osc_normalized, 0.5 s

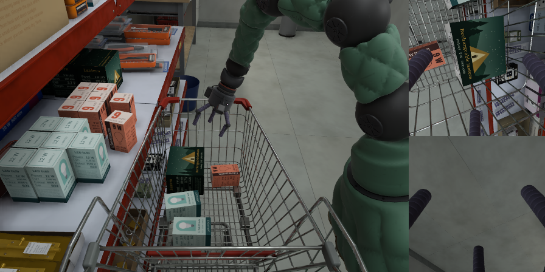R 492 55 1091, 0 0 -100, 0 100 0, 102. L 406 538 848, -21 37 -91, -37 83 42, 102. Camera -471 515 1474, 80 3 -60, 6 -100 2

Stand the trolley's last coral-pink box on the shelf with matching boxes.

[0.000, 0.000, 0.000, 0.000, 0.000, 0.000, -1.00, 0.008, -0.293, -0.710, -0.488, -0.283, 0.300, -1.00]
